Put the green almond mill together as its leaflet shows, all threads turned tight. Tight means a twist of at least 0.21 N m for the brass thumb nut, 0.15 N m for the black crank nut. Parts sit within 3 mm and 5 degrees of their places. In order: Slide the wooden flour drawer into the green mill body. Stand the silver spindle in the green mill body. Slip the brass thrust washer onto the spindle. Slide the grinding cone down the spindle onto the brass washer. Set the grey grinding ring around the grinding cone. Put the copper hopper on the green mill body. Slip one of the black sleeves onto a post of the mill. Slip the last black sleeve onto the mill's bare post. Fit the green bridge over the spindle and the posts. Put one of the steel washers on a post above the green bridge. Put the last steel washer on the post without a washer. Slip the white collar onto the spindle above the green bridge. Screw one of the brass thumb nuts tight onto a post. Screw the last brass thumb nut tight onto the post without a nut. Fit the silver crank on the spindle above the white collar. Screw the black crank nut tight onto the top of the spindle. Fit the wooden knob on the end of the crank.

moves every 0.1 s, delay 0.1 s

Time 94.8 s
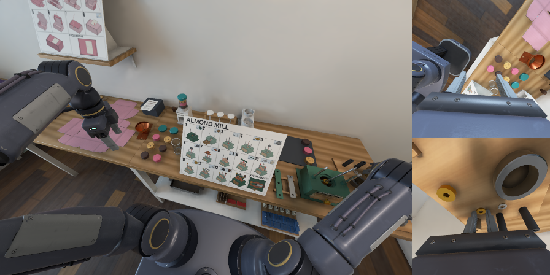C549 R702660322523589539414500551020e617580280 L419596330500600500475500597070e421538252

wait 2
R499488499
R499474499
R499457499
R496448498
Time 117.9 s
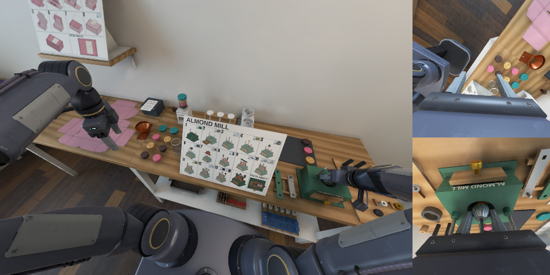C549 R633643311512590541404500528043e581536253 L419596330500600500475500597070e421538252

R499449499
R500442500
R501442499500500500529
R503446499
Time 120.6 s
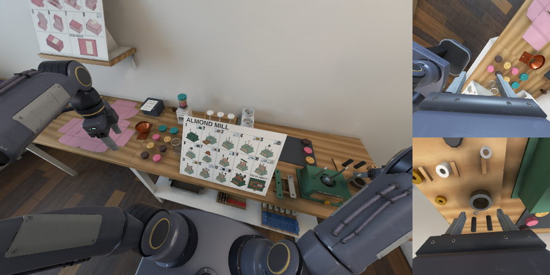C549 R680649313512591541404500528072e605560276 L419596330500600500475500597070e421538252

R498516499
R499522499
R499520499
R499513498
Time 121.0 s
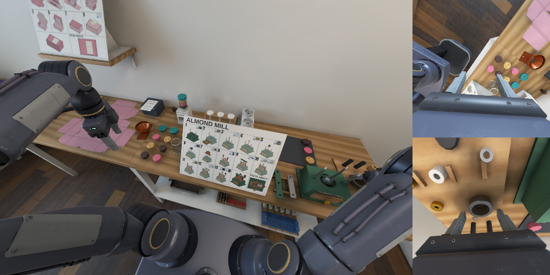C549 R680654313512591541404500527072e606562277 L419596330500600500475500597070e421538252

hold
hold
R500499500500500500460
R500499500500500500460
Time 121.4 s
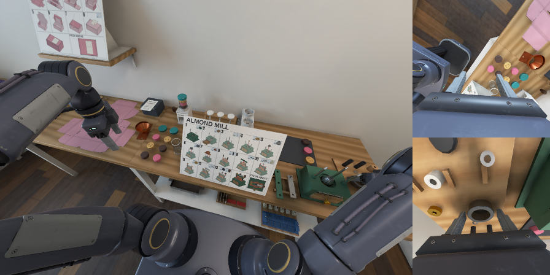C549 R680658312512591541404500528072e607563277 L419596330500600500475500597070e421538252

R500499499500500500460
hold
R499499499500500500460
R499499499500500500490
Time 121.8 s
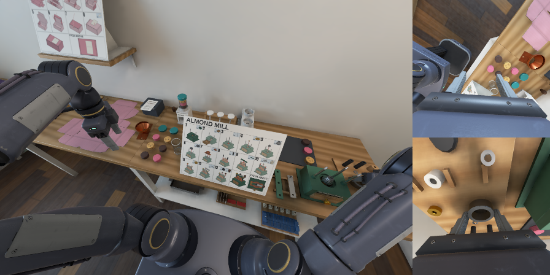C549 R680658313512591540404500527058e607563277 L419596330500600500475500597070e421538252

R499499499500500500490
R499499499500500500490
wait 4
R498487499
R495474499
R487457499
R478448498
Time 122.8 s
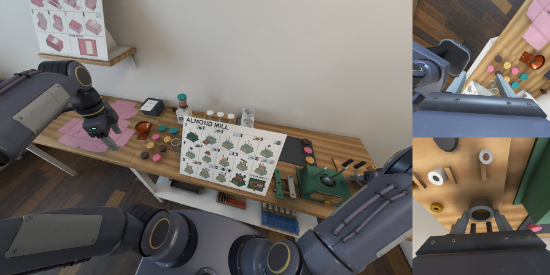C549 R679653312512591540404500527058e605560276 L419596330500600500475500597070e421538252

R472442497
R468443497
R466444497
R463444497
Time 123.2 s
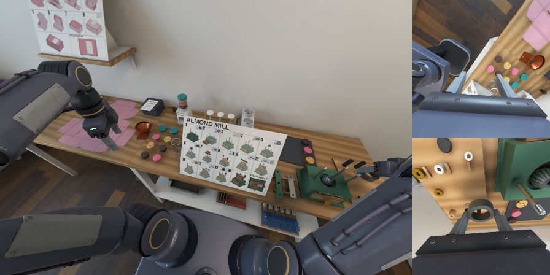C549 R668631312512591540404500528058e593546269 L419596330500600500475500597070e421538252

R460449497500500500500
R456455497
R452461496
R451468495
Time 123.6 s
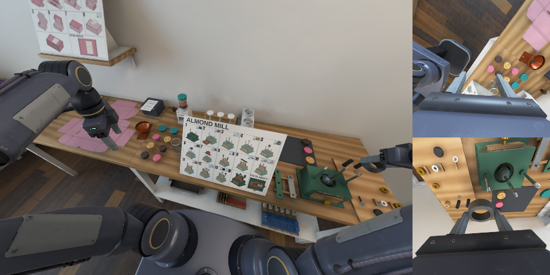C549 R655613311512591540404501528058e579535251 L419596330500600500475500597070e421538252

R459478496
R469489497e518512452
R482509498e507506481
R492529499
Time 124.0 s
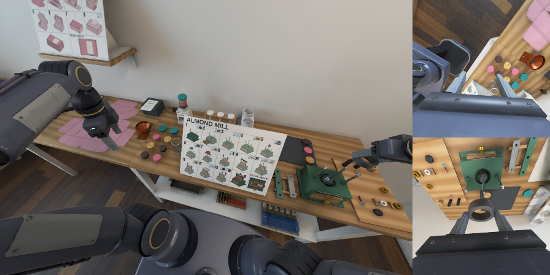C549 R635601311512591540404500527058e583536225 L419596330500600500475500597070e421538253

R496548501
R498557500
R500554499
R502546499
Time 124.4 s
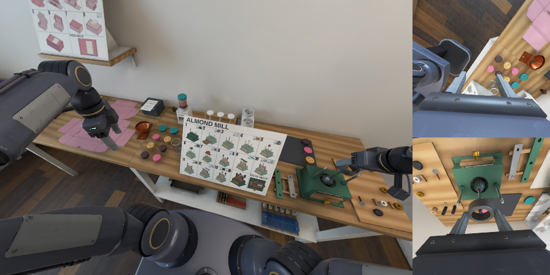C549 R633619311511591540404500527058e579534232 L419596330500600500475500597070e421538252

R502534499
R501523498
R499510498
hold
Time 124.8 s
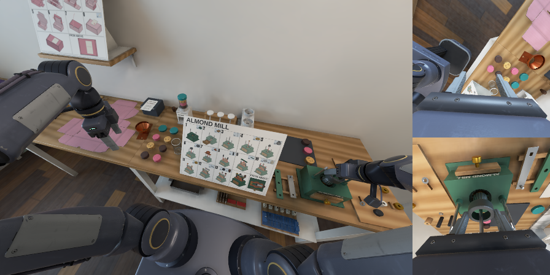C549 R633635310512591540404500528058e578534247 L419596330500600500475500597070e421538252

hold
R500499499
hold
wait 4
R500505499
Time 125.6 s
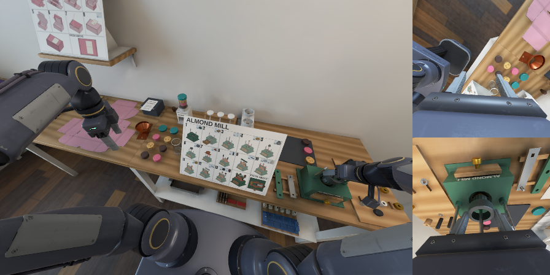C549 R633636310512591540404500527058e578534248 L419596330500600500475500597070e421538252

R500511500
R500514500
R500512499
R500511499500500501500
